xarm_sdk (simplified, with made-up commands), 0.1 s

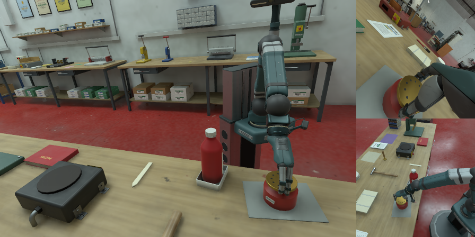R 496 -349 85, 3 -2 -100, 75 -66 3, 82, tips 15 -2 125, 21 96 127, 4 95 126. Camera 836 -813 556, -85 34 -41, 41 91 -10
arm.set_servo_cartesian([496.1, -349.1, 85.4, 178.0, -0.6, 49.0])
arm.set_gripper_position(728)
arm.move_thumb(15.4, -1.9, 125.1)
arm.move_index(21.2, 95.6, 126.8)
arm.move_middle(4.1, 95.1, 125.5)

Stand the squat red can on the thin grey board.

arm.set_servo_cartesian([495.1, -350.1, 86.4, 177.5, -7.5, 39.8])
arm.set_gripper_position(600)
arm.move_thumb(14.4, 20.1, 126.2)
arm.move_index(19.2, 87.6, 128.8)
arm.move_middle(6.1, 82.1, 125.5)
